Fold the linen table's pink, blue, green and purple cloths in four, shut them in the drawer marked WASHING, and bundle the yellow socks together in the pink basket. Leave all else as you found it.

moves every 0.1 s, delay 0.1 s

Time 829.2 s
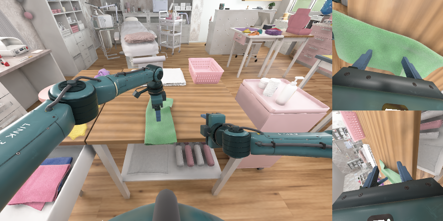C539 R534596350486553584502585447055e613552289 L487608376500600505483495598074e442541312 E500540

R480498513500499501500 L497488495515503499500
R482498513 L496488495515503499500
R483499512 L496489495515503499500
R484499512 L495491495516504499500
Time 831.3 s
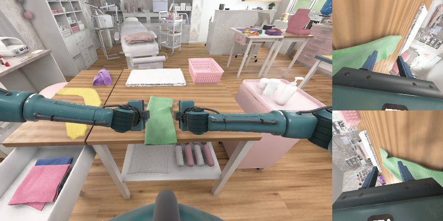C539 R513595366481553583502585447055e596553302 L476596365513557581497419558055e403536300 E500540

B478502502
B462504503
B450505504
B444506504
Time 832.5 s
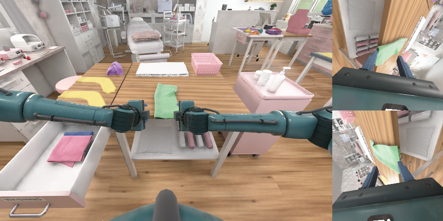C539 R513595366481553583502585447055e596553302 L476596365513557581497419558055e403536300 E500540

L500499499
hold
hold
R500505500503500500495 L501505500503500500495
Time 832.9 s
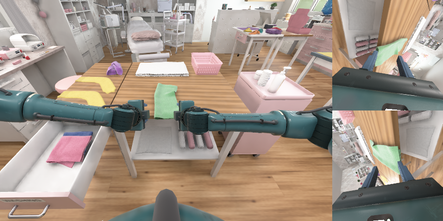C539 R513595366481553583502585447055e596553302 L476596365513557581497419558055e403536300 E500540

R500511500506500500500 L502509501507500500500
R500517501509500500500 L504514501511500500500
R500519502512501500500 L505517502513500501500
R500521501513501500500 L506519502514500501500
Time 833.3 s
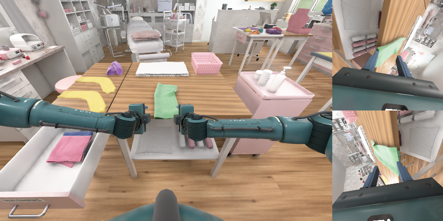C539 R514600367482544588501590455050e595560301 L477600365513547587498412548050e405544301 E500540

R500521502513501500500 L506518504515501500500
R500519503513500500500 L506518505515501500500
R499519504513500500500 L506518505514500500500e515526502
R500519506513500500500 L506517506514500500500e517524502
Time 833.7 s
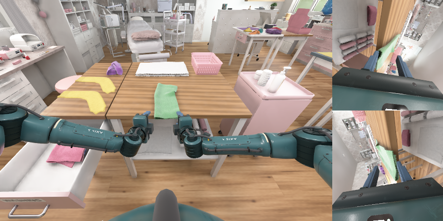C539 R513609368483526595500596473050e591571298 L480608367514528595499404528050e410556302 E500540

R499518507513500499500 L507517508514500500500e518524501
R498516511512500499500 L506516512513500501500e519522501
R497513515510500500500 L505513515511500501500
R498509514507500500500 L504509514507500500500
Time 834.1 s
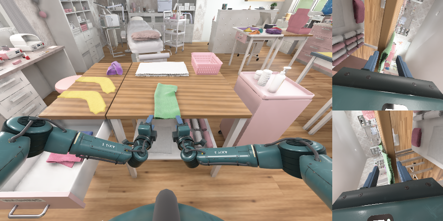C539 R513616372483509598500600491050e585578297 L483614371514509599500400509050e418565302 E500540

R499504511504500500500 L503505510504500500500
R499502506 L501501505
L500501502
hold
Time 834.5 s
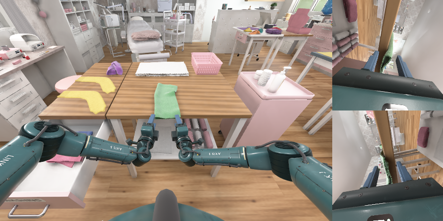C539 R512618376483503599500600497050e582579297 L484616375515503599500400503050e420567302 E500540

hold
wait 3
R501500501 L499500501
hold
R500500501
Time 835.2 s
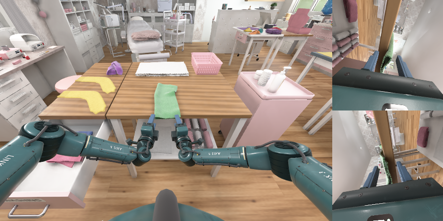C539 R512618376483504599500600496050e582579297 L484616375515503599500400503050e420567302 E500540

hold
hold
R500500501 L500500501
R500500503e497497503 L501500503
R499500505 L501500505
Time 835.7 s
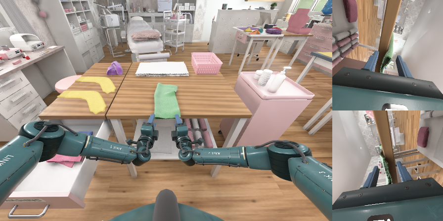C539 R512618377483504599500600496050e582579298 L484616375515503599500400503050e421567303 E500540

R499500505 L501501505
R499500506 L501501505
R500499506 L502500505
R499499506 L501500506
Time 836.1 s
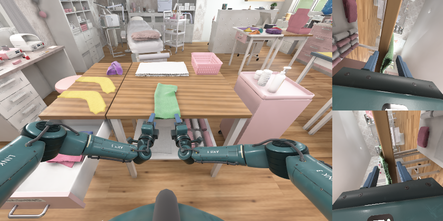C539 R512618379483503599500600496050e580578299 L484617378515503599500400503050e422568303 E500540

R498500505 L501500506
R499500506 L501500505
R499500506 L501500505
R499499506 L501500506
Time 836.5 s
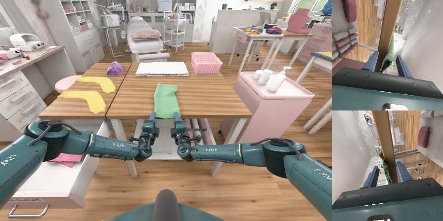C539 R511618382483503599500600497050e579578299 L485617380515503599500400503050e423568303 E500540

R499500505 L501500506
R500500505 L501500505
R499500504 L501500504
hold
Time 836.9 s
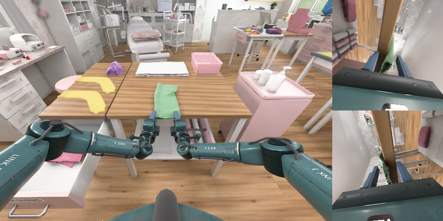C539 R511618384483504599500600496050e578578299 L485617382514503599500400503050e424568303 E500540

R500500500 L500500499
L499500499
L499500500
hold
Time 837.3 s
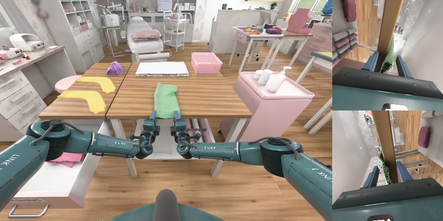C539 R511618384483504599500600496050e578578299 L485617382515503599500400503050e424568303 E500540

hold
hold
R500500500500500500460 L500500500500500499460
R500499499500500500460 L501500499500500499460
R500498499500500500460 L500500499500500500460
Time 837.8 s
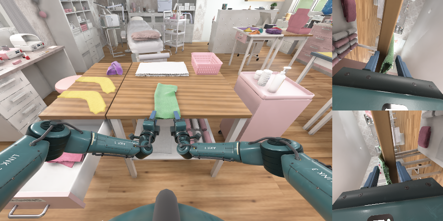C539 R511618383483504599500600496039e578578299 L485617382515503599499400503038e424568303 E500540

R500498499500501500461 L500500499500500500463
R500498499
L500500500499500500500
hold
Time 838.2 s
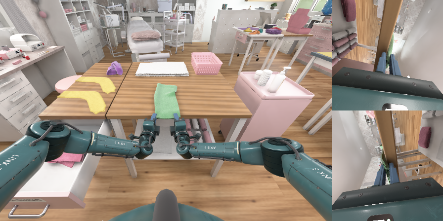C539 R511617383484503599500600497006e578578300 L485616382515504599499400504006e424568303 E500540

R500503499
hold
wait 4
R501499498496499500500 L500496499497500500500
R501493496493499500500 L501490498494500500500
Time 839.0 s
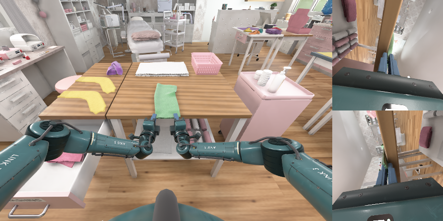C539 R511616383484503599500600497006e579577300 L485616382515504599500400504006e423567304 E500540

R501485496490500500500 L501483499491501500500
R500478498488500500500 L500478500489501500500
R500475501487500500500 L500475502488500500500
R500475504487500500500 L501474503488500500500e492470505
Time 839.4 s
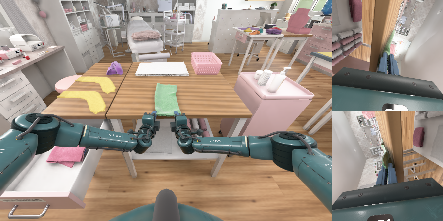C539 R511609382483518597500598481005e585570302 L485609382515518597500402518006e417558305 E500540

R500475506488500501500 L501475505488500501500e495468505
R501475507489501501500 L501476507489500501500e497470504
R500475507489501500500 L501476508489500500500
R500475508489500500500e501471508 L500475508489500500500
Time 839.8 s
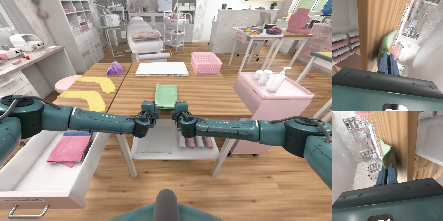C539 R511599384484534592500594465005e587559305 L485598384514534593500406534006e416545306 E500540

R500475507490500500500e498471508 L500475508490500500500
R500475507491501500500 L500475507491500500500
R500474506492501500500 L501475507492500500500
R500473506493500500500 L501473507493500500500
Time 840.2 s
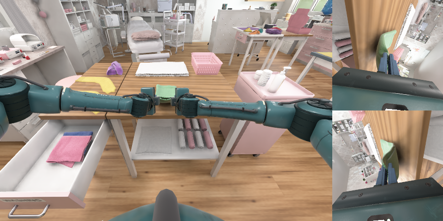C539 R511588387484547587500588453005e587548307 L485588387514546588500412547006e416534307 E500540

R500473507494500500500 L501474507494500500500
R500473507495500500500 L500474507495500500500e503477498
R500473506495500500500 L500474506495500500500e505476498
R501473506495501500500 L500474505495500500500
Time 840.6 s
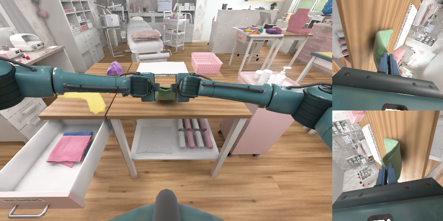C539 R511576390484554583501584446005e586540308 L485576391513553584499416554005e417524306 E500540

R501473505495501500500 L500474505495500500500
R500473504495500500500 L500474505495500500500
R500472503495500500500 L500473502495501500500
R500472501495500500500e495480500 L500472500495501500500
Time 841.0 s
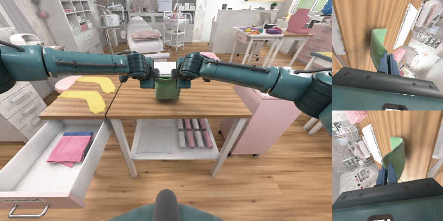C539 R511565392485560579501580440005e583533309 L485565393513559579499420560005e418518305 E500540

R501472498496500500500 L499472498496500500500
R501472496496500500500 L500473496497500500500
R501473494496501500500 L500473494497500500500e501484494
R500472493497500500500 L499473493496500501500
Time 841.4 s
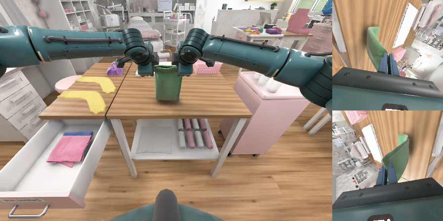C539 R511553391485564575501576435005e582526308 L485553391514563576499423564005e419511303 E500540

R500473491497500500500 L500473491496500501500
R500473490496500500500 L500474489497500500500
R500475488496500500500 L499475488497500500500
R500475487496500500500 L499476487496500500500
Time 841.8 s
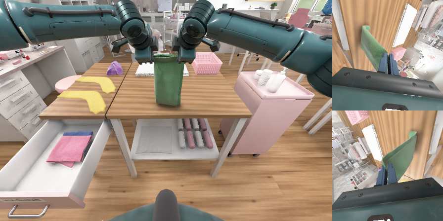C539 R511541387485568572501573431005e582520307 L485542387513567573499426568005e418506300 E500540

R501476485497500500500 L500477485496500500500
R500478482497501500500e501484495 L500478482497500500500
R500480480497501500500e503485494 L499480479497500500500
R500482478497500500500e505488494 L499482477
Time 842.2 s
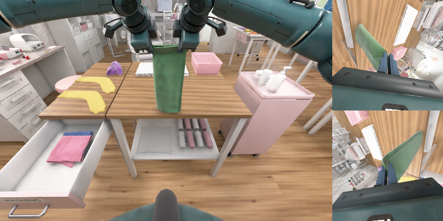C539 R511531380485571569501570428005e582514305 L485532380513570570499430571005e417501297 E500540

R500485476e507491494 L500486476498500501500
R501486475498500500500e507491494 L500487475498500501500
R501488474498500500500e507492494 L500489473498500500500
R500490474498500500500e506492494 L499490474498500500500
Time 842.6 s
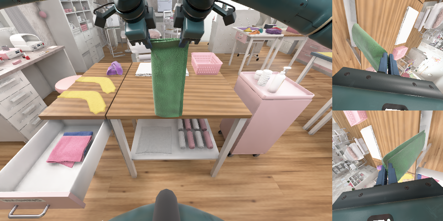C539 R512525369485573567501568427005e585510303 L485526370513572568499432573005e414497293 E500540

R500493479498500500500 L499493479498500500500
R500496486 L500497485
R500499493 L500499493
hold
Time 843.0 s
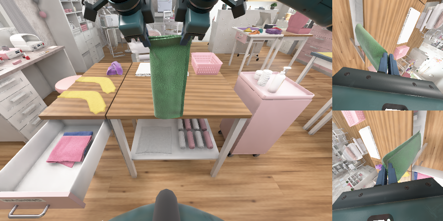C539 R512522361485574566501567426005e587508301 L485523362513573567499433574005e412495291 E500540

hold
hold
hold
hold
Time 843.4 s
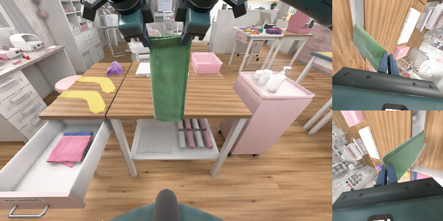C539 R512522361485574566501567425005e587508301 L485523362513573567499433574005e412495291 E500540

hold
hold
hold
hold
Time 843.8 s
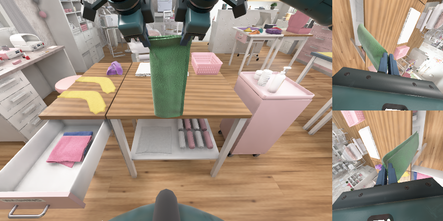C539 R512522361485574566501567425005e587508301 L485523362513573567499433574005e412496291 E500540

hold
hold
hold
hold
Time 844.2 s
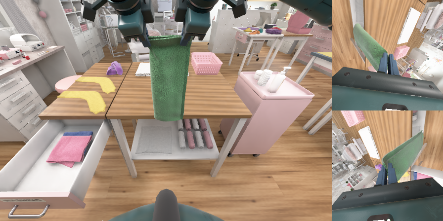C539 R512522361485574566501567425005e587508301 L485523362513573567499433574005e412496291 E500540

hold
hold
hold
hold
